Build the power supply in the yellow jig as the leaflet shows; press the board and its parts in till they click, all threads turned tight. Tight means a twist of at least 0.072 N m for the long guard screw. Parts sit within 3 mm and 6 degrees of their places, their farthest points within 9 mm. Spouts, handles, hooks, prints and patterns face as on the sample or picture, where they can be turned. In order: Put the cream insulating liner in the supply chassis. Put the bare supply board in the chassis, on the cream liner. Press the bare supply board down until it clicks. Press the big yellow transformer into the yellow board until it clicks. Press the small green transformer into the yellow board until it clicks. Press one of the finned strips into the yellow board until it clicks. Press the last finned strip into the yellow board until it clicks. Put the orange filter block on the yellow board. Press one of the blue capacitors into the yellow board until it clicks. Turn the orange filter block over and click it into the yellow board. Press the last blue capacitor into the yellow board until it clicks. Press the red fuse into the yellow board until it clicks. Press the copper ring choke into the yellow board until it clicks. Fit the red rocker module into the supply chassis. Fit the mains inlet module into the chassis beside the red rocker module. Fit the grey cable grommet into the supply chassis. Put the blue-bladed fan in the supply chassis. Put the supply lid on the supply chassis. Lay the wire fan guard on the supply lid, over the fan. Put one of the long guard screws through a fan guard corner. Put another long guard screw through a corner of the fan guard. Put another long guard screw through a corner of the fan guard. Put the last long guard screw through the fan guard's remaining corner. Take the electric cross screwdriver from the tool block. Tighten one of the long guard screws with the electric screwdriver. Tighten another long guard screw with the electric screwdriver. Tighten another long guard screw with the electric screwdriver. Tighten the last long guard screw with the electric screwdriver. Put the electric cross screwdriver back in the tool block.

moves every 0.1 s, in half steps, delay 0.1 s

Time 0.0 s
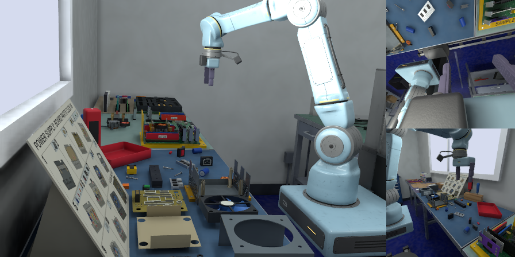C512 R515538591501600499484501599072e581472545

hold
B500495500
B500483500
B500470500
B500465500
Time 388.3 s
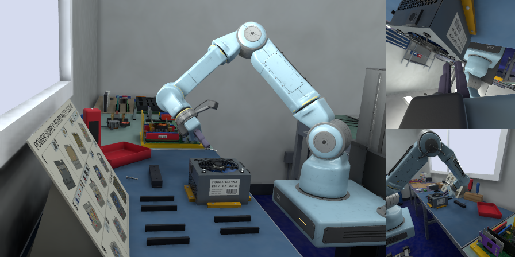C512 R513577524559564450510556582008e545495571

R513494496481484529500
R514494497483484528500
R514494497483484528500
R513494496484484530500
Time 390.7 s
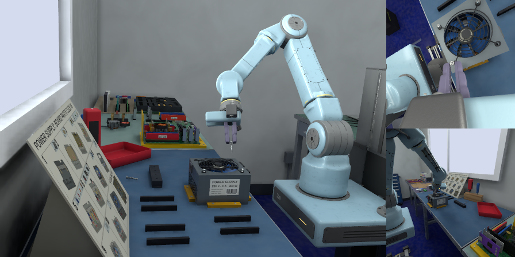C512 R530571518503577436400508506008e583487593

R504514498499496507500
R504520500498498505500
R502514499499498503500
R500506500
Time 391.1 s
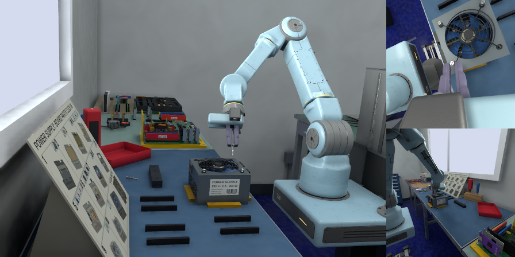C512 R531574518500576435400501502008e582489595

hold
hold
hold
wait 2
R497504499504500503500
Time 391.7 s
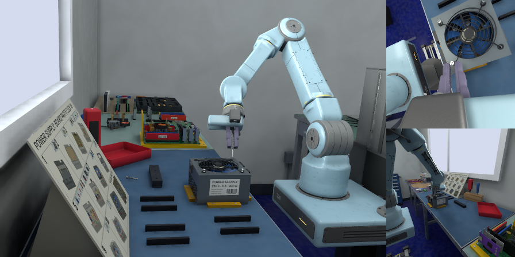C512 R531575518500576435400501501008e582489595

R497508499504500505500
R499510498504500503500
R500510500501500502500
R500510500
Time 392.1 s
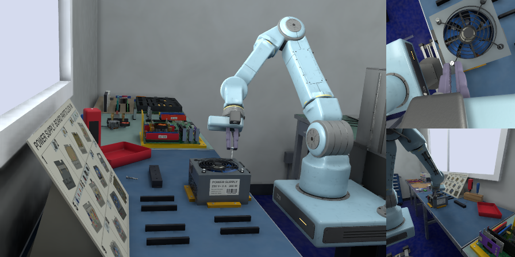C512 R531576518499578437400499501008e581488594

R500508500
hold
hold
hold
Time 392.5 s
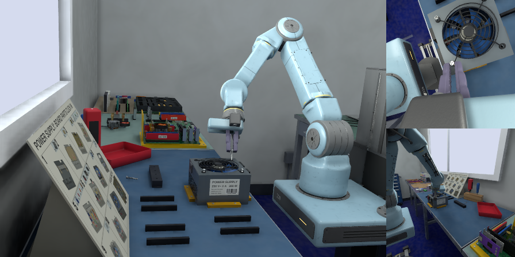C512 R531578518498578437400498501008e580489594

R500510500
R500518500
R500520500
R502518499
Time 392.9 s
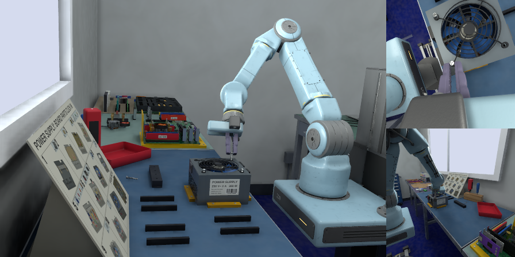C512 R531580518498578437400498501008e578490595

R502514499
R500508500
hold
hold
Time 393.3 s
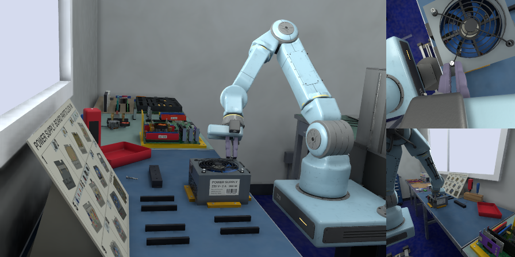C512 R531583518498578437400498501008e576491595

R500500500
hold
R500500500500500500506
hold
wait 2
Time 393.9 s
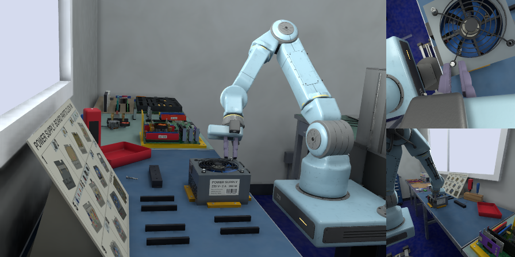C512 R531583518498578437400499501014e576491595

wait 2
R502500499
R503496501
R500478504501498502500
R491462509504496503503
R475470508507490510500
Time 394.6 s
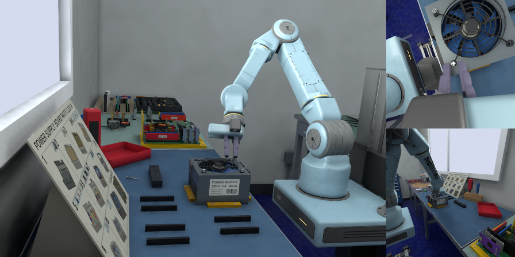C512 R531581518498578437400498500014e578490595

R458492505511482514500
R447506506512478516500
R444508505513476518500
R441510506516474519500
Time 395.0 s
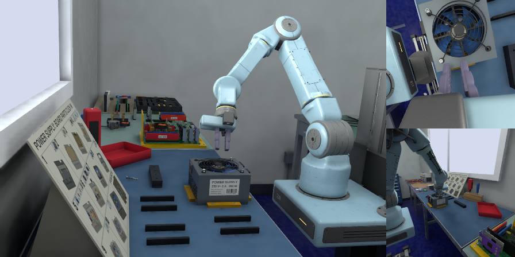C512 R524578520498582443401489488017e576488592

R440510505518472518500
R436510505518470518500
R434510505518470518500
R434514505518470518500
